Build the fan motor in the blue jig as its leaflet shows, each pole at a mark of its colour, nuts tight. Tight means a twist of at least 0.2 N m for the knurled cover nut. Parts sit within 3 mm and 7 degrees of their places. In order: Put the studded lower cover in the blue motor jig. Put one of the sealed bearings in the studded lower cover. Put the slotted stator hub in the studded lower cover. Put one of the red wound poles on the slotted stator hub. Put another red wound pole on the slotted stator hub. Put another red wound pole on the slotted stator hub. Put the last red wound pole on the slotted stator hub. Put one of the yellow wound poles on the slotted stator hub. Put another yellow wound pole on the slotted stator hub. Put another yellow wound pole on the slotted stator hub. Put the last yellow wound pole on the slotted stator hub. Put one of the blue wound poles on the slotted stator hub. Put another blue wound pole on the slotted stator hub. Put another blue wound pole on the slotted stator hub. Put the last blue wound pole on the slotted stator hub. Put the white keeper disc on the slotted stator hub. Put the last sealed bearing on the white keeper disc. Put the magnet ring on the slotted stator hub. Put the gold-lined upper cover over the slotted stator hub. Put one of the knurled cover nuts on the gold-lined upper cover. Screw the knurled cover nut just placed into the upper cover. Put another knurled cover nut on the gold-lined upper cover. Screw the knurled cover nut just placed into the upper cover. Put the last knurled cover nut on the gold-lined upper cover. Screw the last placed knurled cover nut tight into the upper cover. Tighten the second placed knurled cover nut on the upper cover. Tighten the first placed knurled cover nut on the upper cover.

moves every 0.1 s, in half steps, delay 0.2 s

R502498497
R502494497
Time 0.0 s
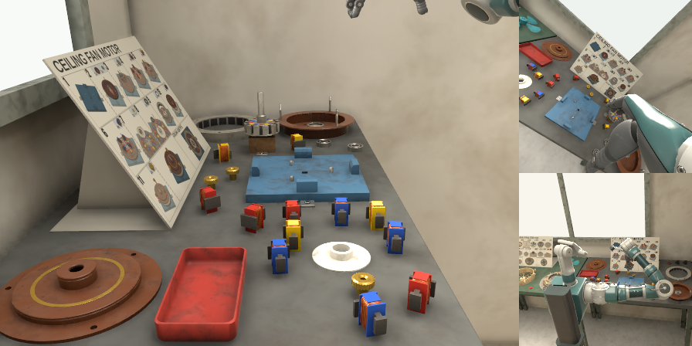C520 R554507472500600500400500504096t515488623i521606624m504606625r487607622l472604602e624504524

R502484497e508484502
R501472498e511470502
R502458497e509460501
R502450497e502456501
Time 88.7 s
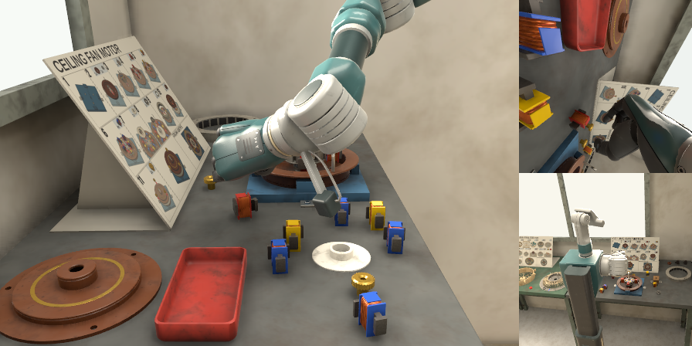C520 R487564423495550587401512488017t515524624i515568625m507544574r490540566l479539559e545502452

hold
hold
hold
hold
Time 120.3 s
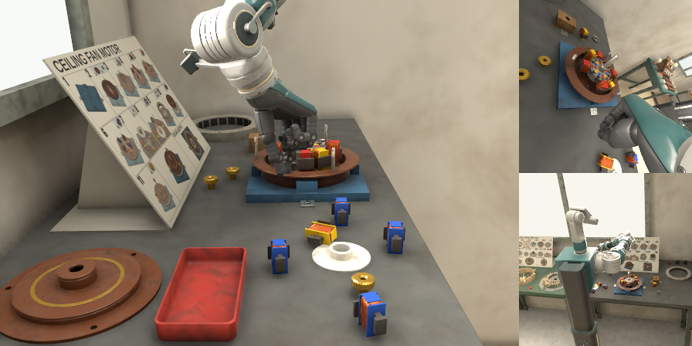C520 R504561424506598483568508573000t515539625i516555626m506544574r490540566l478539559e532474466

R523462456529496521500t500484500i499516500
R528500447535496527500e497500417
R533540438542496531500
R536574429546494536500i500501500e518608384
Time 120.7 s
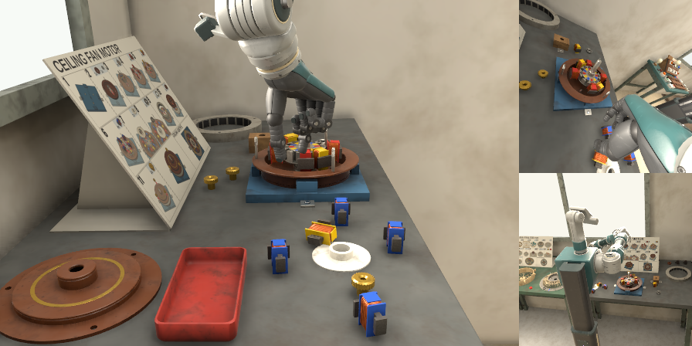C520 R509553416490599505565503576028t515518624i515577625m506544574r490540566l478539559e531466454

R535584428545494538500e537642387
R532572445536496530500e546622409
R521546464525496521500e542576432
R511522485512498511500e524542470
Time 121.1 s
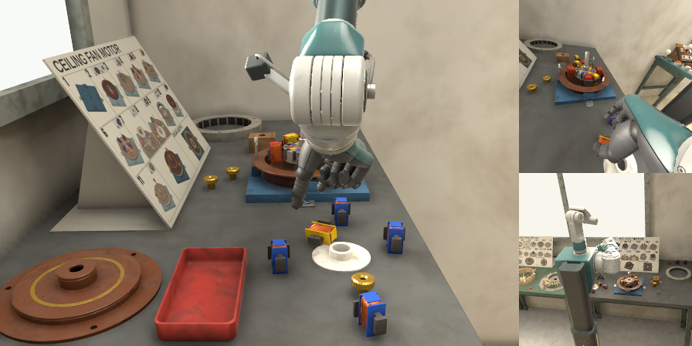C520 R514568403467588533562494578030t515516624i515578625m506544574r490540566l478539559e537489432

Re509520496
hold
Re500510507
hold
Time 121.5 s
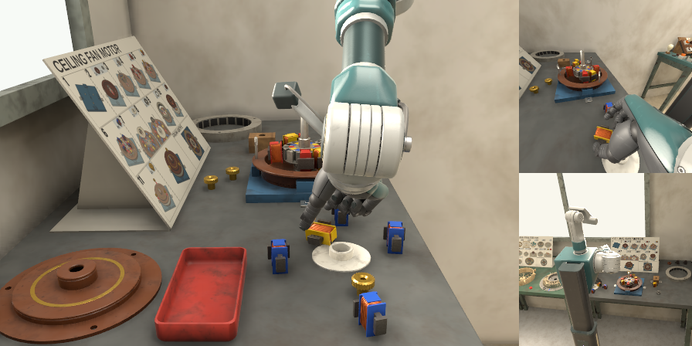C520 R515571401462584538562493578030t515516624i515578625m506544574r490540566l478539559e540495428

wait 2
R503500499
R503504499
R503510499
R504512500500498500500
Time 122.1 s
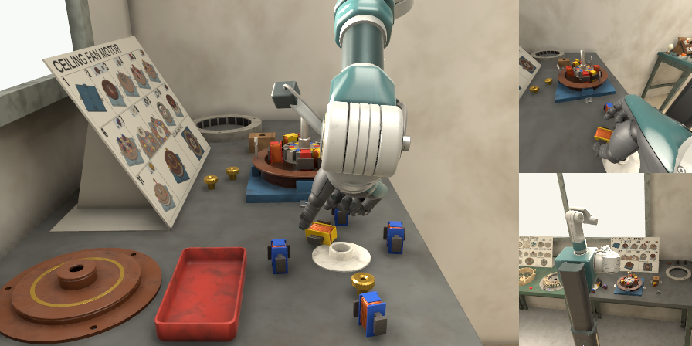C520 R515571401462585538562493578030t515516624i515578625m506544574r490540566l478539559e540496429

R504512500e507514504
R502510501e507516504
R502510501e506514501
R502510501e505512499
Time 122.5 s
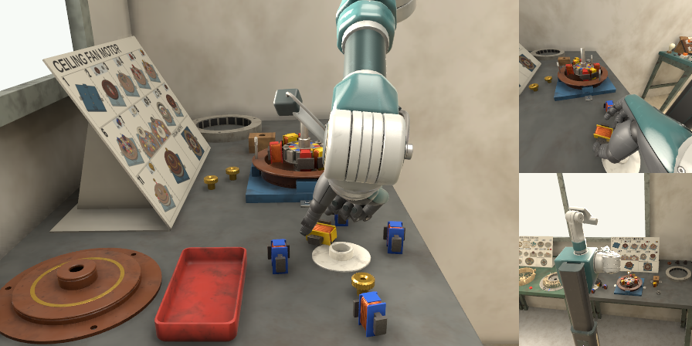C520 R515573401462585537561493579030t515516624i515578625m506544574r490540566l478539559e541498428

R503512499
R502512501
R503512499
R502510501e507514500
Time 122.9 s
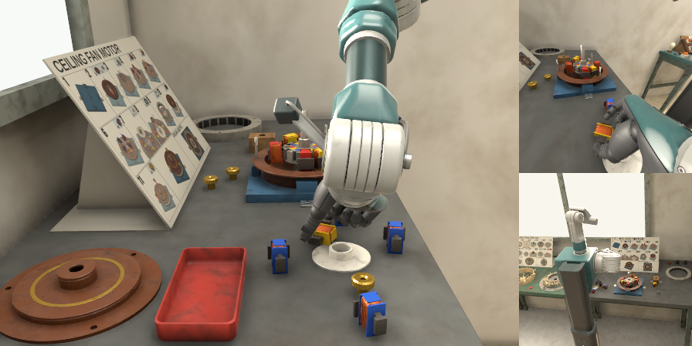C520 R515576401462585537561493579030t515516624i515578625m506544574r490540566l478539559e542501428

R500510500e509514501
R502508501
hold
hold
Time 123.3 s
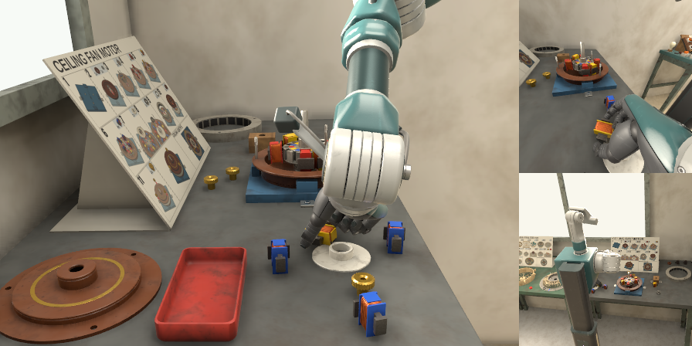C520 R515578402462585537561493579030t515516624i515578625m506544574r490540566l478539559e544503428

Rt500501500i500499500
Rt500506500i500495500
Re502508504
Ri500495500
Rt500504500i500495500e504512505
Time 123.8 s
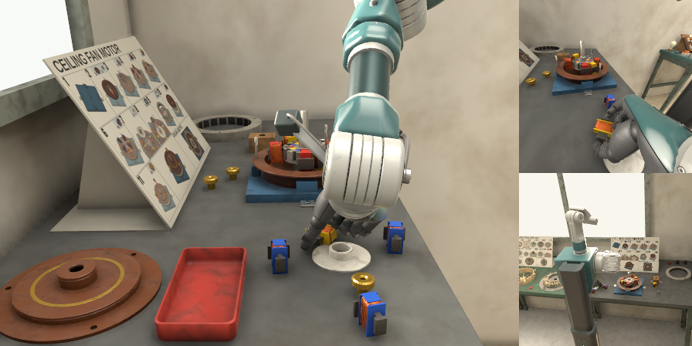C520 R515579401462585537561493579026t515519624i515575625m506544574r490540566l478539559e544504428

Rt500504500i500495500
Rt500503499e505512503
Rt501511497i502489497m500500498r500500498l500501498
R503498499t502519495i503481494m500500497r500500497l501500497
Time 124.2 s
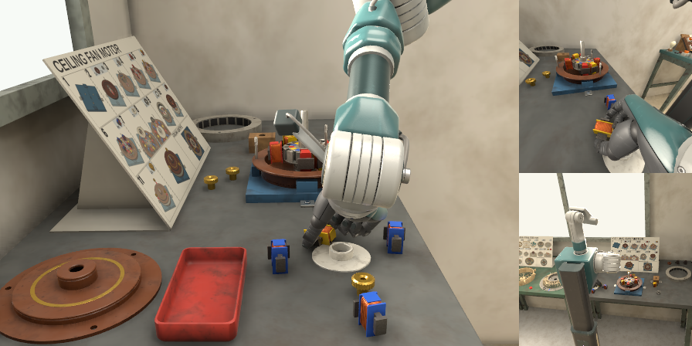C520 R515579402462585537561493579021t515522625i515572626m506544574r490540566l478539559e544506429

R502482501498498499500t502521495i503479494m500500497l501501497
R501468503498494496500m500500497r500500497l501501497e481472517
R497466505493490492500t501521495m500500497r500500497
R496476507491484488500m500500497r500500497l500500498
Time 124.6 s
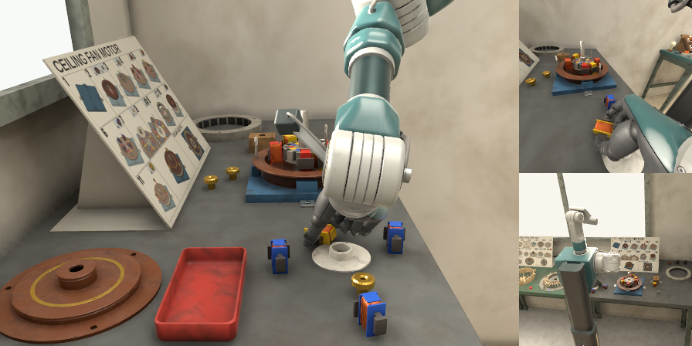C520 R516578401462585537561493579020t515523624i516570625m507544572r490540564l479539557e544506430

R496486511488476481500m500500497r500500497l500500498e485496547
R492492514484468475500e491510555
R491496516485464470500t502521494i502479494m500500497r500501497l500501498e496514555
R489498515487462467500e498510547
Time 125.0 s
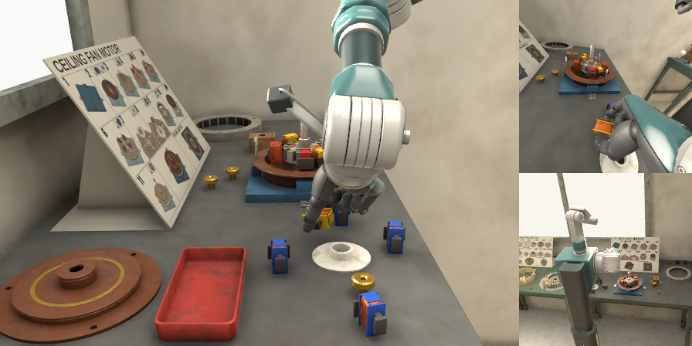C520 R514572402466590527550493586019t515523624i516571625m507544568r490540560l479540554e540501437

R488498514489462466500m500500497l500501498e494500538
R486498513491462467500r499501498
R487498511494462466500
R487498511497462466500t502520495m500501499e495492513
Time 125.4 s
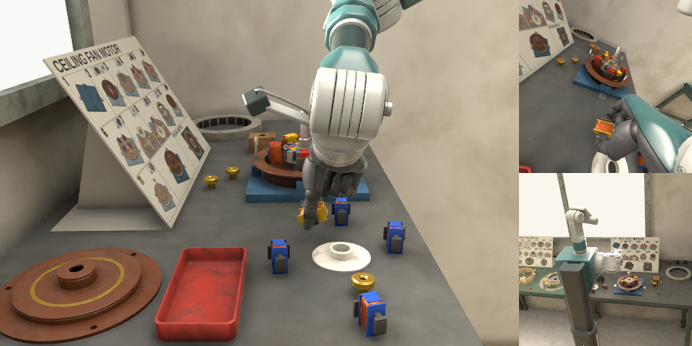C520 R512572405486599509521494598019t515523624i514571625m507544564r490541557l478541552e538502449

R487500511499462465500m500501499r500502499e500502507
R487500511502460464500e499498497
R488500509505460464500
R487500506508462466500e500498479
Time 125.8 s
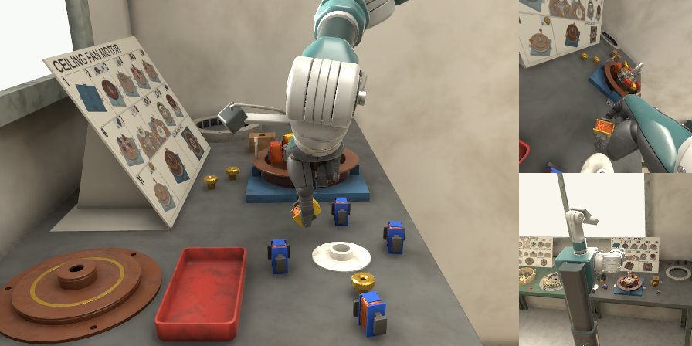C520 R510572407506600506496495600020t515523624i514570625m507545563r490542556l478541551e538501451

R487500506510462467500e502504476
R490500506512460468500e503502474
R489500507515460470500e506504469
R490500506517462471500e509510464
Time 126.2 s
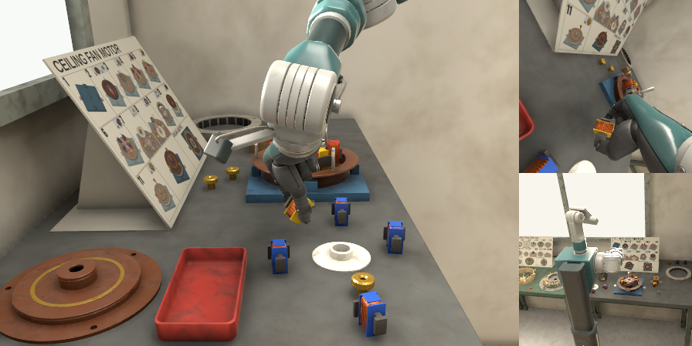C520 R508573410532593517463495593020t515523624i514570625m507545563r490543556l478541551e538500446

R491502504520462470500e512512459
R491502504521462471500e513508457
R493502505524462475500e514508460
R493502505522464478500e513508466
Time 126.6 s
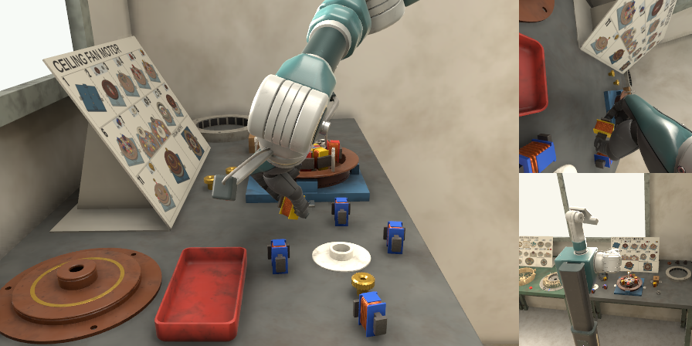C520 R506572412544581539438496578020t515523624i514570625m507545563r490543556l478541551e540502438

R496502502518472485500e512510475
R499502502513482489500
R502500501507490495500
hold
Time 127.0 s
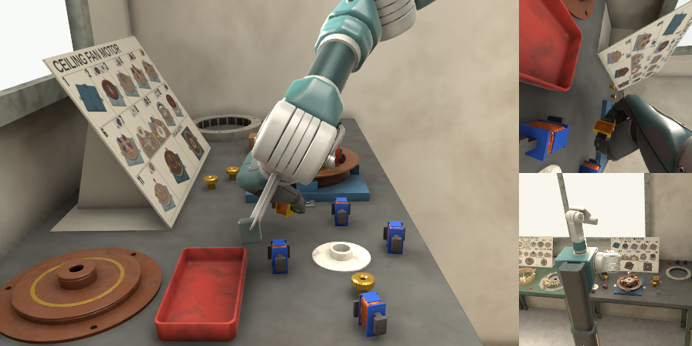C520 R504573414543568560422496562020t515523624i514570625m507545563r490543556l478541551e542504433

Rt500521494
hold
R502500501
R502504501498502499500
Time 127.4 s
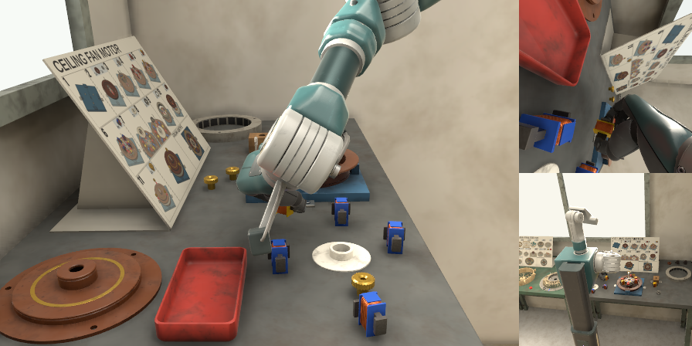C520 R504573414543566562420495559020t515523624i514570625m507545563r490543556l478541551e542504433

R502508501498504499500
R502510501497506501500
R502510501497506501500
R502510501497506501500
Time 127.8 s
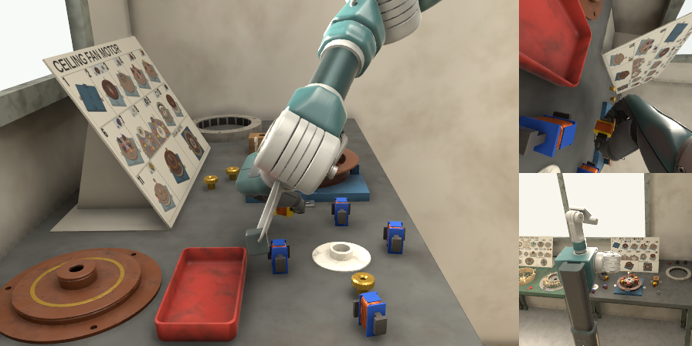C520 R504574414544566561421496561020t515523624i514571625m507545563r490543556l478541551e543504432

R502510501
R503510499e510514494
R503510499e510516494
R502508501e509512496
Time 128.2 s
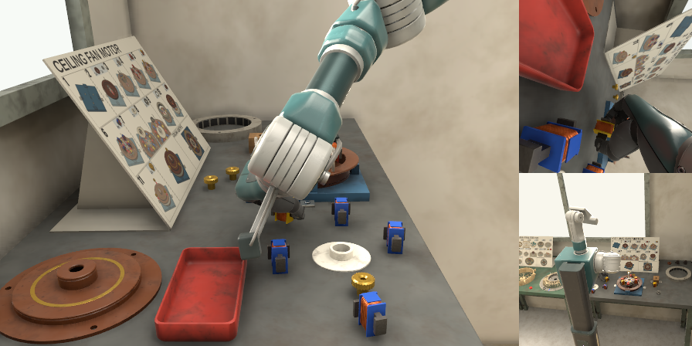C520 R504576415546567558423497564020t515523624i514571625m507545563r490543556l478541551e544506431

R502504501e507508495
R502502501
R503502499
hold
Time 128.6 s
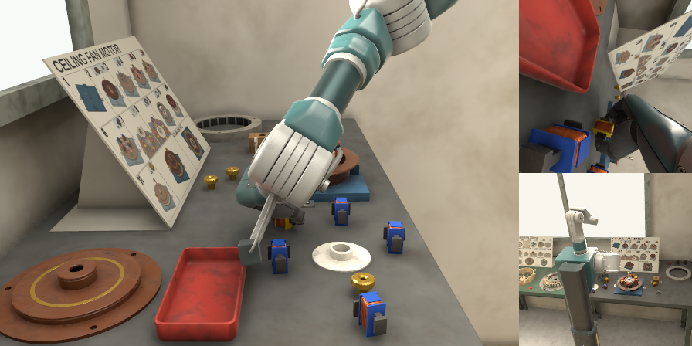C520 R504578415546567558423497564019t514523624i514570625m507545563r490543556l478541551e546508430

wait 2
Rt501510498i502489498
Rt501500500i500499500
Rt500499500i500501500
Rt500499500i500502500
Rt500498500i500502500
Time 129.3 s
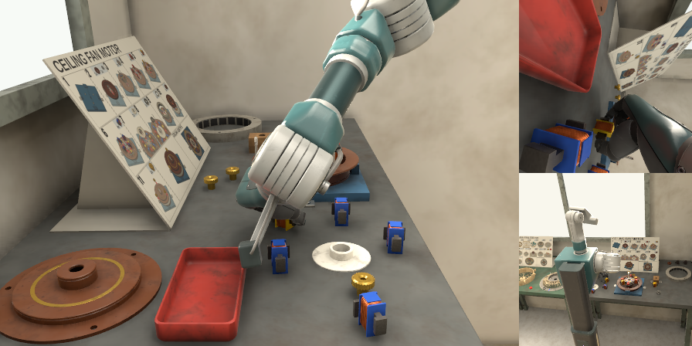C520 R504578414546567559423497564021t514522624i514571625m507545563r490543556l478541551e546508430

Rt500498500i500502500
Rt500493500i500506500m500499504r500498504l500500502
Rt501494500m500499506l500499503
Rm500500506r500498507l501498506
Ri501501500m500500506
Rm500500505l500500503
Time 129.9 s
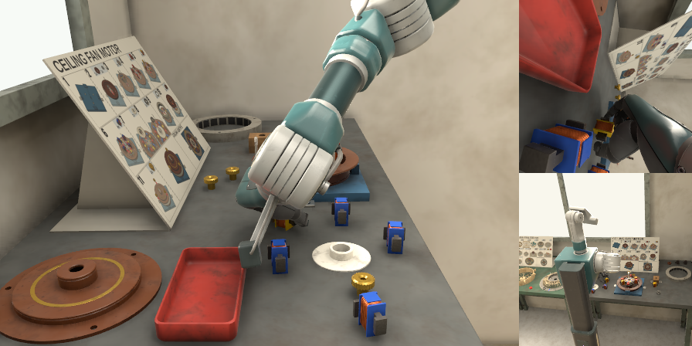C520 R504578414546567558423497564030t514516624i514578625m507544566r490541559l478541553e546508430

Rm500499504r500500502l500500502
Rr500500502l500500502
Rm500500501r500500502
hold
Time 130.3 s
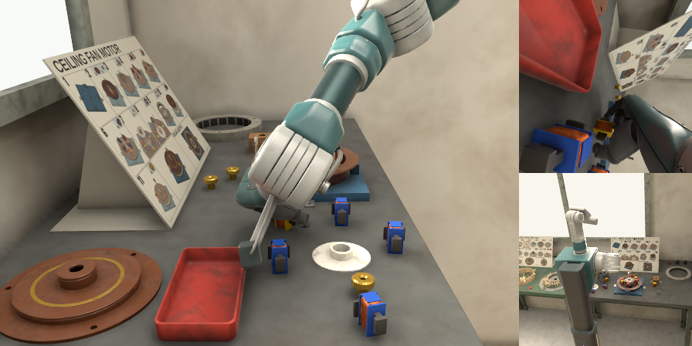C520 R504578414546567558423497564032t514514624i515579625m507544573r490541564l478540558e546508430

hold
R502490501
R502480501
R502468501
R503464499e477466512
R503464499e475456507
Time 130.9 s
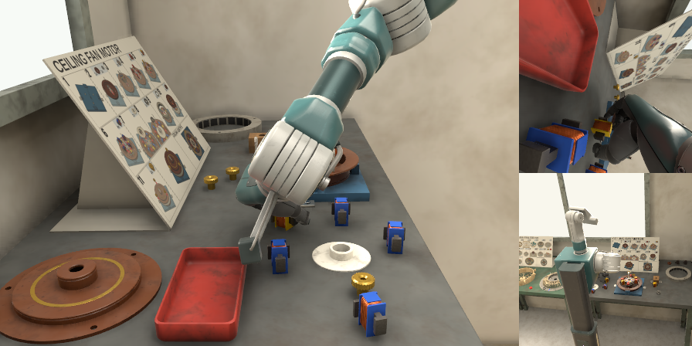C520 R504576415546567559423497564032t514514624i515579625m507544574r490541565l479540559e544507432

R502470501e481458505
R502482501
hold
R503498499
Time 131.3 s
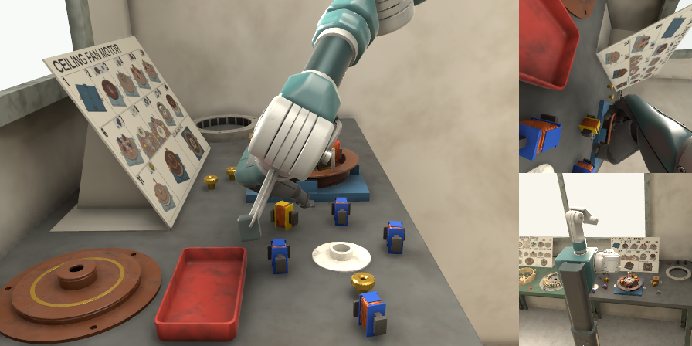C520 R504569415545567559423497564032t514514624i515579625m507544574r490541565l479540559e540499434

hold
R503498499500502500500t501503500i500497500
R502488501496508502500t501505500i500495500e493486500
R501478503493518505500e486472504
R499480506490534510500t500504500i500495500e490476506
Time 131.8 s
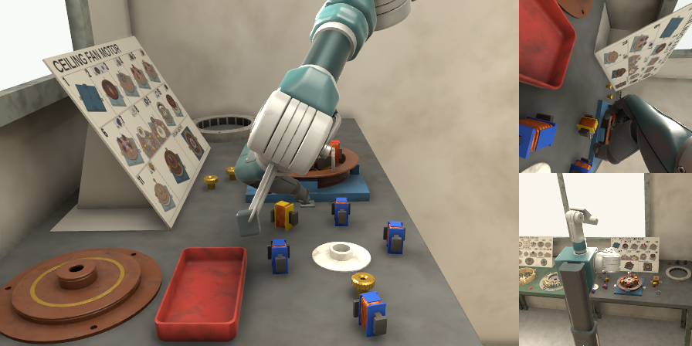C520 R504569415546567558423497564031t515515624i515578625m507544574r490541565l479540559e540499434

R499492506488546514500t500504500e495488504
R499498509485558519500t500502500e495496513
R501500510484566523500t501509498i501491498m500500498r500500499l500500499e493498521
R503500511488570525500t499500500i500499500m500500501r500500501l500500501e494500527
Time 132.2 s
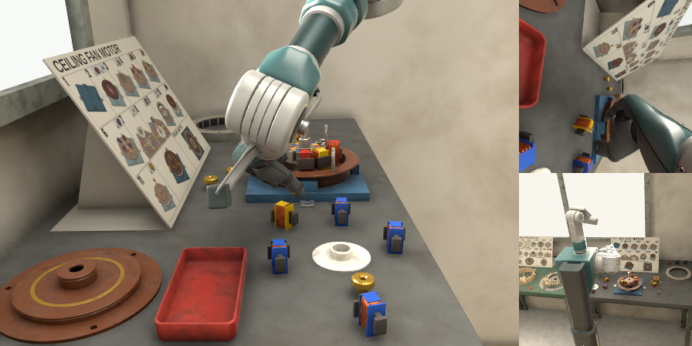C520 R504566415553575539443498582022t515521624i515572625m507544574r490541565l479540559e537494436

R505502507491570527500t500507499i500493499m500500499r500500499l500500499e494504531
R506502506495570529500t499497501i499504501m500500501r500500501l501500501
R506502506499570530500
R506500506502570529500
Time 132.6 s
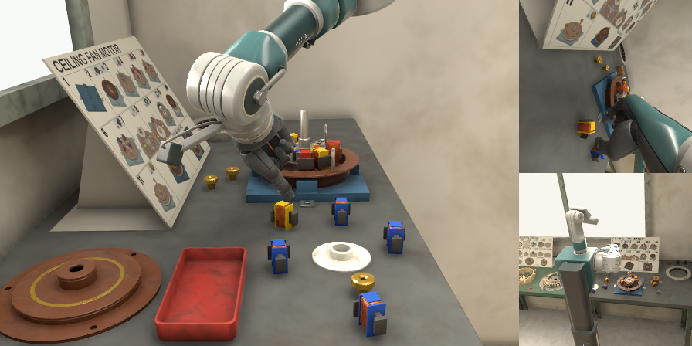C520 R504567415548587506490499600015t515526623i516567625m507544573r490541565l478539559e536495444

R506502506505568528500
R507502504508566526500
R506502501510560522500e495490520
R505502499509546517500e491478511
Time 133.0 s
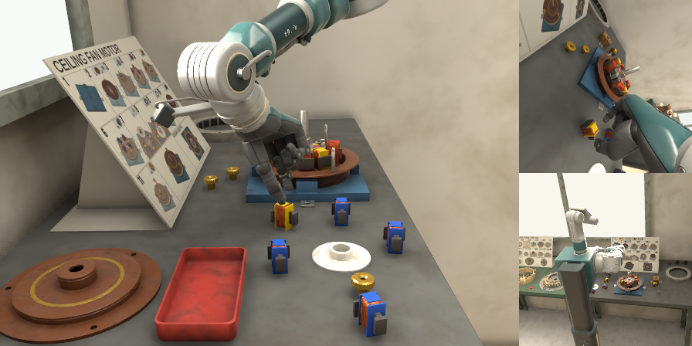C520 R504568416527596488539500592020t515522624i515571625m507544574r490541566l479539560e536497453

R503500499507530511500
R504500500504516505500
hold
hold
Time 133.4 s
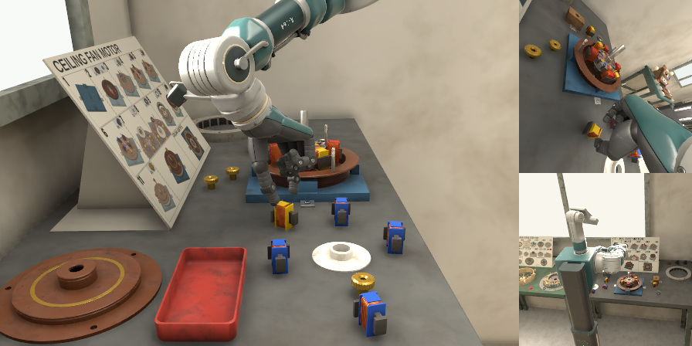C520 R504568416513598488565500576020t515522624i515571625m507544574r490541566l479539560e535494455

hold
R501510498500498500500t500505500i500495500
R499522497500496500500
R502526497t500505500i500495500
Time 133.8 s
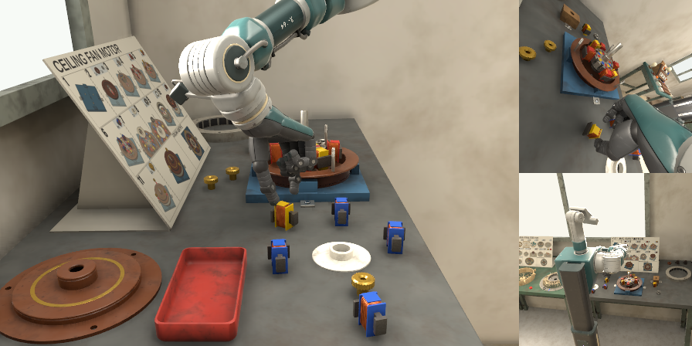C520 R504569416513598488565500576019t515523624i515570625m507544574r490541566l479539560e535494455

R502522497t500504500i500495500
Rt500504500i500495500
R503504499t500504500i500495500
Rt500504500i501494500
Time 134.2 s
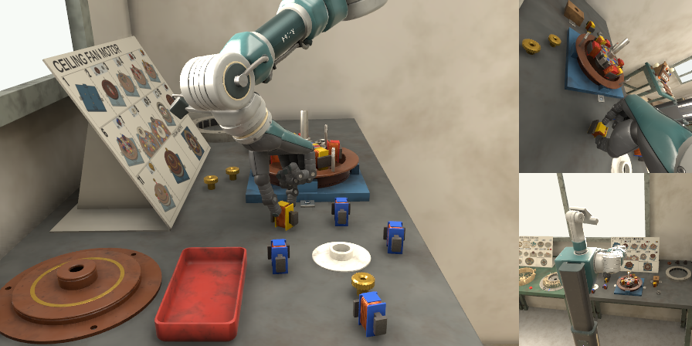C520 R503574416514598488564500577010t515529624i515564626m507544574r490541566l479539560e536497453

Rt500504500i501494500
Rt501505499i501494498
R502498501500498500500t502516494i503484493m500500498r500500497l500500498
R501484514499488502500t503527489i504475488m500500497
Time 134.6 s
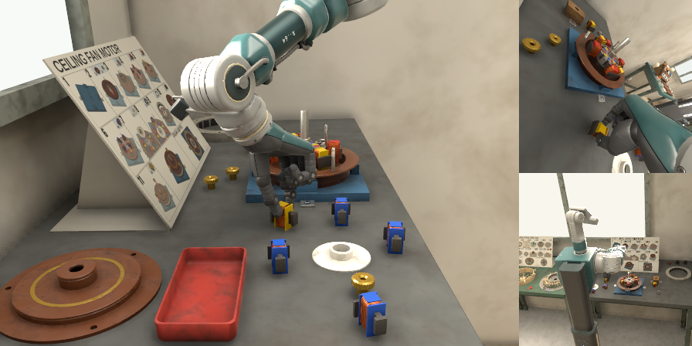C520 R504574416513598488564500577006t515531625i516560626m507544574r490541566l479539560e536496453

R499466534496474502500t503529488i505473487m500500497r500500497l500500497
R500450564493452505500m500500497r500500497
R499444590490432506500t505528489i503473487m500500497r500500497l501500498
R497442605488420505500t506528488i504473487m500500497r500500497l501501498e503414619
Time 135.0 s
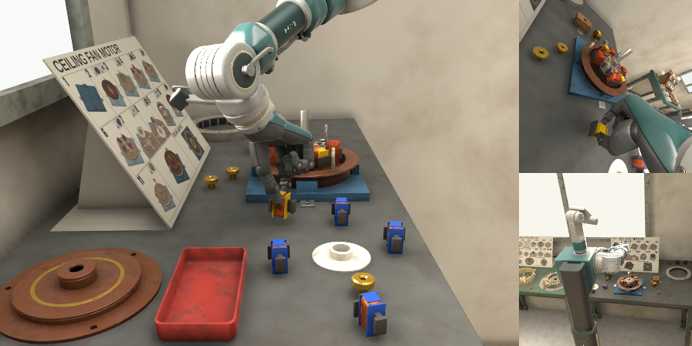C520 R503568423514598488548504588004t513533624i517559625m507544570r490541563l479540557e534491463

R496442606487418502500m500500497r500500497l501501498e516410617
R498440603487418499500m500500497l500500498e532422617
R500446597488420497500m500500497r500501497l500500498e545440614
R500468581489432496500e545460590
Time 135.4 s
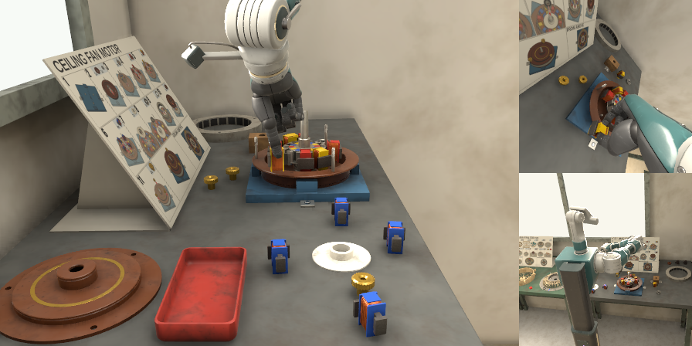C520 R502556445518598488492514599004t514533624i517559625m507544567r490541559l479540554e538474489

R500494560493450496500m500500497l500501498e540490567
R498514531497472498500
R499526509m500501498r499501499
R501524498
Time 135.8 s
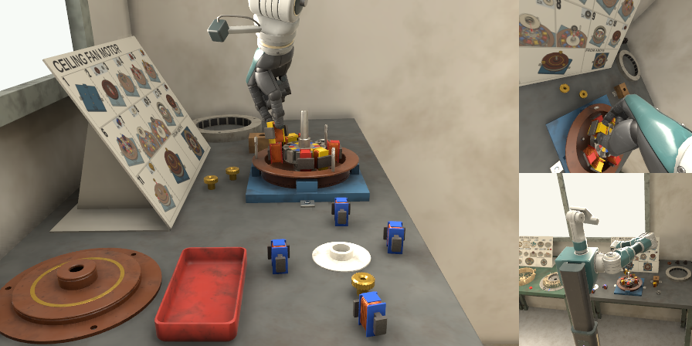C520 R502553459524596490457520588004t514533624i517559625m507544563r490542557l479541552e546470504

R504518498
R504510498
R502506497
Rt506528488r500501499l500501499
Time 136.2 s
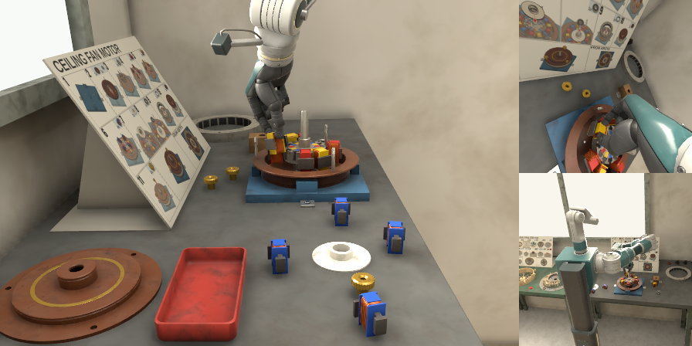C520 R502558459525596490456520588004t514533624i517559625m507545562r490542557l479541552e546472503

hold
hold
R504498500502502501500
R508496502505510503500
